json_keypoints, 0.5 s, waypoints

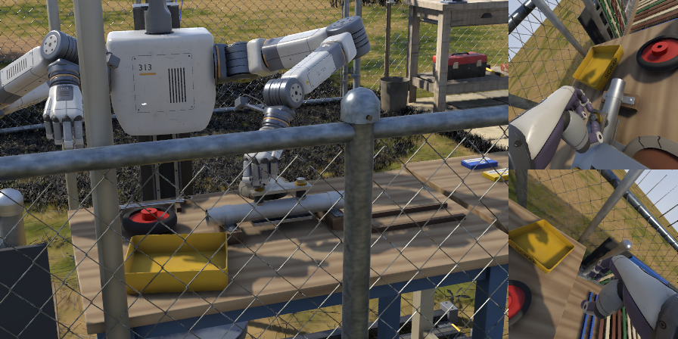R 604 -209 221, 0 0 -100, 100 -1 0, 48, tips 15 15 124, 24 78 125, 6 79 125, -10 40 66, -21 39 60. L 590 175 102, 0 1 -100, -79 61 0, 10, tips 17 -29 107, 18 -65 108, 6 -43 73, -10 -40 65, -22 -38 58. Base. Camera 2090 -86 651, -94 16 -31, 17 98 -2
{"right": {"points": [603.9, -208.8, 341.5, 569.7, -208.5, 221.5, 638.1, -209.1, 221.5], "thumb": [15.1, 15.1, 124.1], "index": [23.6, 78.2, 125.3], "middle": [6.0, 78.8, 125.1], "ring": [-10.1, 40.0, 66.4], "little": [-21.3, 39.0, 59.6]}, "left": {"points": [590.1, 174.5, 222.4, 578.1, 184.3, 102.5, 602.0, 166.0, 102.4], "thumb": [17.2, -29.0, 106.5], "index": [17.9, -64.8, 107.7], "middle": [6.4, -43.3, 73.5], "ring": [-9.6, -40.2, 64.5], "little": [-21.6, -38.5, 57.7]}, "base": [0.0, 0.0, 0.000]}

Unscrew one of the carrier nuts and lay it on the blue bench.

{"right": {"points": [604.2, -208.5, 341.4, 569.8, -208.3, 221.4, 638.4, -208.8, 221.4], "thumb": [15.3, 14.8, 124.2], "index": [23.6, 78.4, 125.3], "middle": [5.9, 78.8, 125.1], "ring": [-10.1, 40.1, 66.6], "little": [-20.6, 39.1, 59.7]}, "left": {"points": [591.6, 174.2, 221.6, 590.4, 189.1, 101.7, 592.8, 159.5, 101.6], "thumb": [17.1, -29.2, 106.4], "middle": [6.4, -43.3, 73.7], "ring": [-9.6, -40.2, 65.4], "little": [-20.6, -38.6, 59.1]}, "base": [0.0, 0.2, 0.000]}
